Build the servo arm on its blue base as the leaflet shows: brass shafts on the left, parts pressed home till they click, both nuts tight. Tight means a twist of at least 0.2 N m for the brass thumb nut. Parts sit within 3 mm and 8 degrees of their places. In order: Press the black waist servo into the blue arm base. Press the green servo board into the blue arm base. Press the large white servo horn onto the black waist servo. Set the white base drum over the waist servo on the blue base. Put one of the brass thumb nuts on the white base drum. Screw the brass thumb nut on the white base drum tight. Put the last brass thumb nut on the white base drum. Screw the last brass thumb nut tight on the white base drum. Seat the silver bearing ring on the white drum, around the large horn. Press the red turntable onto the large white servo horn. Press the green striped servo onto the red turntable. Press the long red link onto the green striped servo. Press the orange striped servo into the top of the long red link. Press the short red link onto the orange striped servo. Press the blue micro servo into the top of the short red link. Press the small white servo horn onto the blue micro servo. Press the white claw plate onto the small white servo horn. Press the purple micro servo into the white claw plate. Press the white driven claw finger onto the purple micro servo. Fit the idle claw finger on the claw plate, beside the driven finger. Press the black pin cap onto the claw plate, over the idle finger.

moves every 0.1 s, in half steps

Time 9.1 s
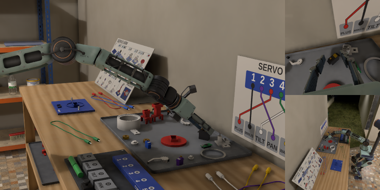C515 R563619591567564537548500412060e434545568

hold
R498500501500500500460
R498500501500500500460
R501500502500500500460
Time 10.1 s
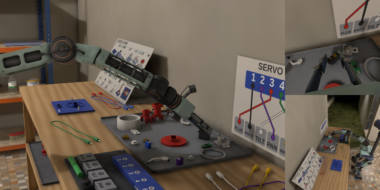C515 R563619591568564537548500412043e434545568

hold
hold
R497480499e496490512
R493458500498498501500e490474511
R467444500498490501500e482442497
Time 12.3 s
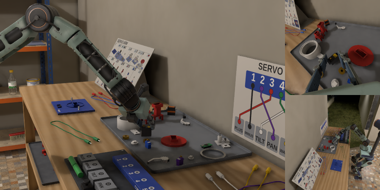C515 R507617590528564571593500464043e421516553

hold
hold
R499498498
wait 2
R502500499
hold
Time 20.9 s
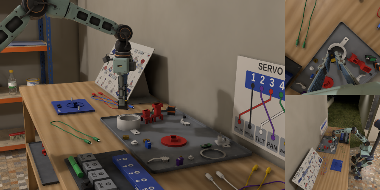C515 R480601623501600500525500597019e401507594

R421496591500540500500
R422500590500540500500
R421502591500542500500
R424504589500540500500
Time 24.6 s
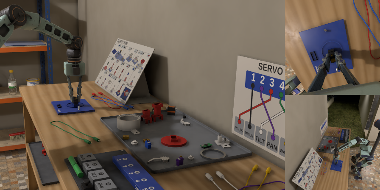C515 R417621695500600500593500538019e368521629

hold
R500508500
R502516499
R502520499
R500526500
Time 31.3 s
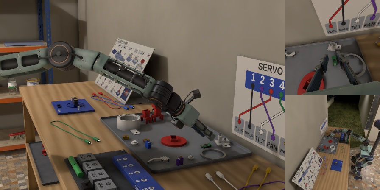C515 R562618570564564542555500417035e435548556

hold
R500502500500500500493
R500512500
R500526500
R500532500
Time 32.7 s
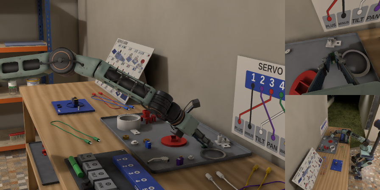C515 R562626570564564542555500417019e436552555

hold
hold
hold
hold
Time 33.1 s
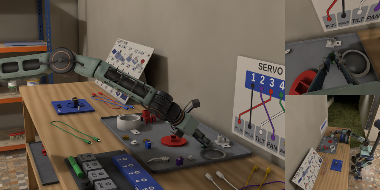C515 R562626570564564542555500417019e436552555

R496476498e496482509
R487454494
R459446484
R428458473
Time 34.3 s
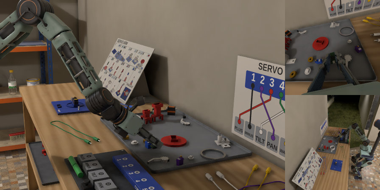C515 R514621551564564542555500416019e416511548

R479528492
R493520497
R499512498
hold
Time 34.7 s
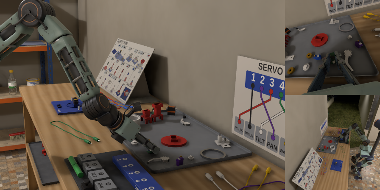C515 R512625550564564542555500416019e418513547

R500500500
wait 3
R500502500
R500506500
R500508500
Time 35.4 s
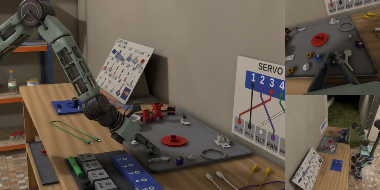C515 R512625550564564542555500416019e418513547

R500506500
R500506500
R500506500
R500506500
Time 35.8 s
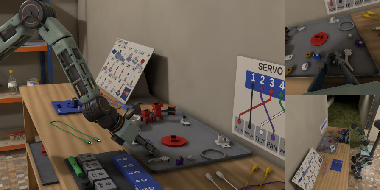C515 R512627550564564542555500416019e418514546

R500506500
hold
R500500500
hold
hold
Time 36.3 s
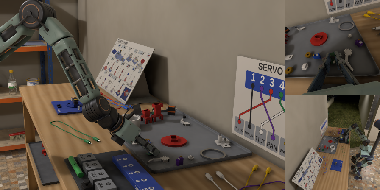C515 R512627550564564542555500416019e418514546

hold
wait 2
R500500500500500500513
hold
hold
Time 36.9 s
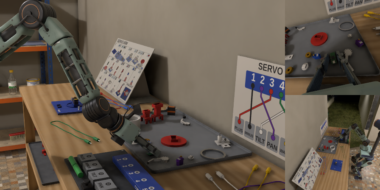C515 R512627550564564542555500416032e418514546

hold
R502494499500498500500
R500478500499496503500
R500470500496488505500
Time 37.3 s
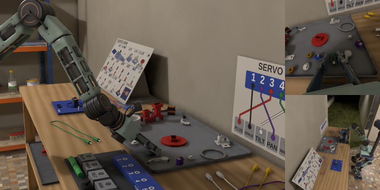C515 R512624550562565543557500418032e418513546

R501476502492474510500
R501488502486462516507
R501494502481452519500
R499492503479448518516
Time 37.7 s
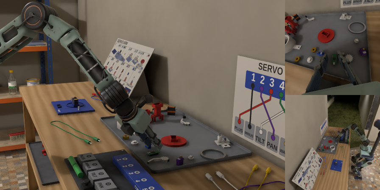C515 R512621551540577551579500439043e420516548

R498494501476448518500
R497494499474448514509
R500494500474448512500
R502494499472448508507
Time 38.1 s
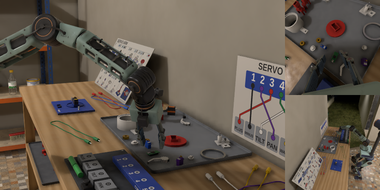C515 R512619551512589544596500473059e427526551

R501494502473448506500
R502492503473448503500
R503494501471448499500
R503494501472448497500
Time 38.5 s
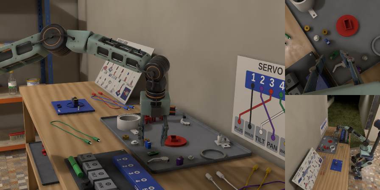C515 R512618551497597525599500513061e431534555

R503492501472450494500
R504492500474452493500
R506492501477456491500
R506494501481464493500
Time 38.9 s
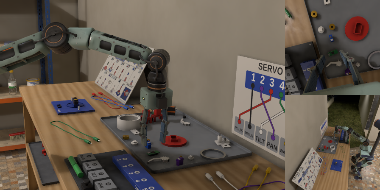C515 R513616551498600506589499546061e430533562

R504498502487474494500e492490531
R506504501492484495500
R502510499496492498500
R501510497
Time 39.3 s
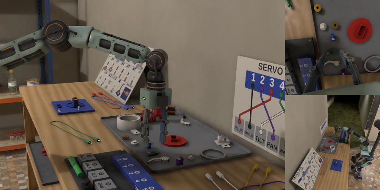C515 R514617551500600500583500555061e429532567

R500506500
hold
hold
R498514501500502500500
R497526502
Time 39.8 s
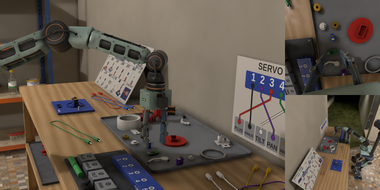C515 R514619551500600500584500555061e429533567

R497534502
R497532502
R498526501
R500518500
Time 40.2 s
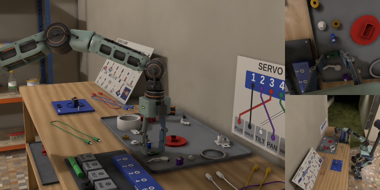C515 R513625552500600500584500555061e430534568

R500508500
hold
hold
R500500500500500500460
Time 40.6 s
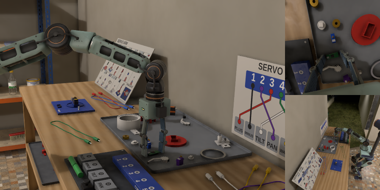C515 R513626552500600500584500555061e430535568

R500500500500500500460
R500500500500500500460
R500500500500500500460
R500500500500500500490
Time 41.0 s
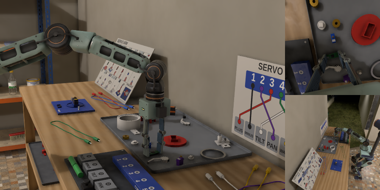C515 R513627552500600500584500555044e430535568

R500500500500500500490
R500500500500500500490
hold
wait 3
R498476501
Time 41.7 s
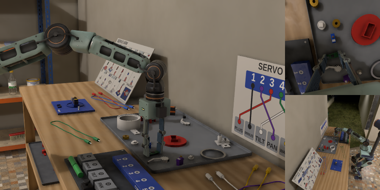C515 R513626552500600500584500555043e430535568

R494452506
R480436525500490500500
R464436547500474500500
R444444569500456500500
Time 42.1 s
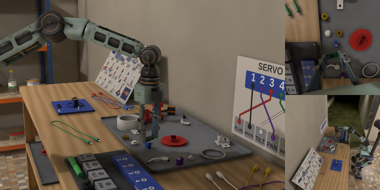C515 R508613559501600500576499565043e425525571

R430454580498440501500
R430466583499432503500
R431476582499428503500
R435484577499428503500
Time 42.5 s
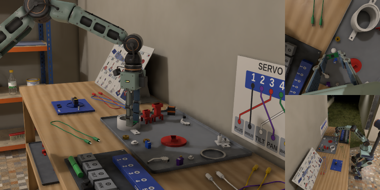C515 R493607576501600500534500594043e411509578

R439488575501430502500
R441490571501430502500
R443492567501430502500
R445494566501430502500e464476511
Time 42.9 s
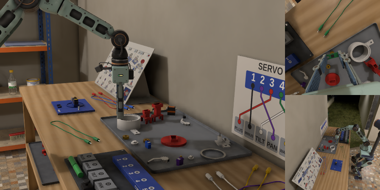C515 R480604592501600500481500598043e401500580

R447496565499430503500
R448496564499430503500
R447498562501430502500
R447498562501430502500
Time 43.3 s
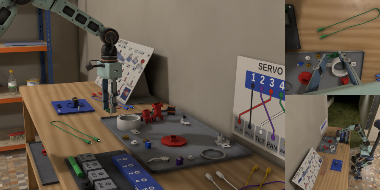C515 R468604605500600500434500575043e394496582

R449500561501430502500
R452500562501430502500
R451502560500430500500
R449500561500430500500
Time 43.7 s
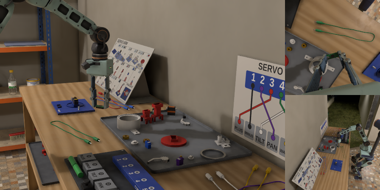C515 R457604619500600500405500531043e389493582

R449502561501430502500
R451504560501432502500
R449504561501430502500
R447504562503428501500
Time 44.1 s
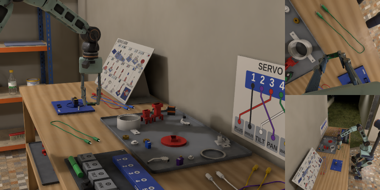C515 R446605632500600500402500478043e387493584

R449504561503430501500
R447506562501430502500
R448506564500430500500
R447508565500430500500
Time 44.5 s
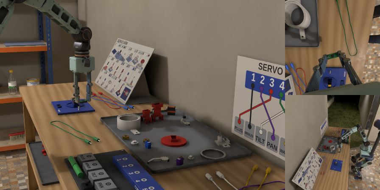C515 R435606646500600500427500431043e386493587

R443508567501430502500
R443510570501430502500
R441512571503430501500
R438514573502432499500
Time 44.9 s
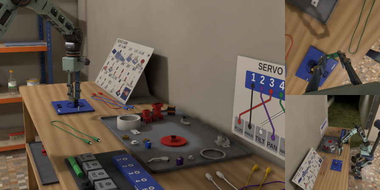C515 R422608661500600500472500404043e386496592

R435514577502430499500e496520543
R432518584501430502500
R428522589501432502500
R431526582502444499500
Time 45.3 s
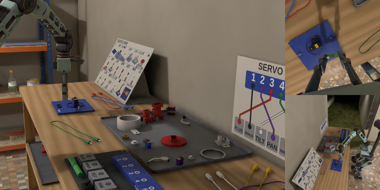C515 R407612679500600500523500403043e387502602

R438528573502456499500
R455528555503476501500
R470528536
R485522517
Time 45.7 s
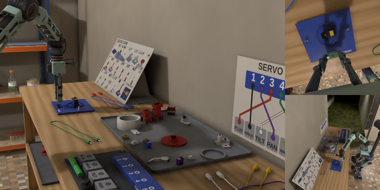C515 R398618690500600500538500407043e386509612

R496516505
R502510499500500500500
R502504499
hold
hold
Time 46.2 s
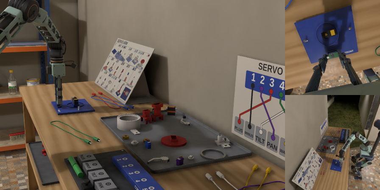C515 R398620690500600500537500407043e386510613

hold
R502504499
R502508499
R502510499
R500510500
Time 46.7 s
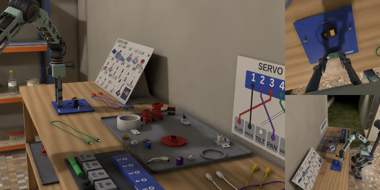C515 R398622690500600500537500407043e386511613

R500510500
R500510500
R500510500
R500510500
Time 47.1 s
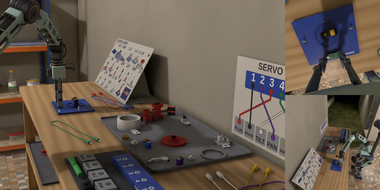C515 R398624690500600500537500407043e387512614

R500506500
R500504500
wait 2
R500510500
R500516500
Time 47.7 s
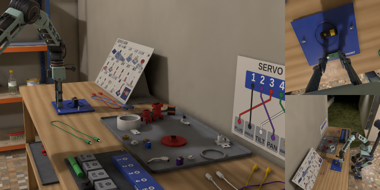C515 R398624690500600501537501407043e387512614

R500520500
R500526500
hold
hold
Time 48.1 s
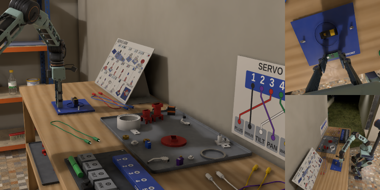C515 R398624690500600501537501407044e387512614

R500516500
R500508500
R500500500
R500496500
